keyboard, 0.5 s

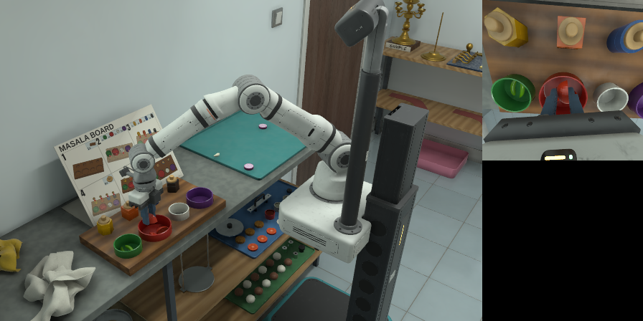R -287 967 1237, 1 100 0, 50 0 87, 21. Base. Camera 1043, 0 52 86, 100 -1 0

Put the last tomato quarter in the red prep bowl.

> f10 x1
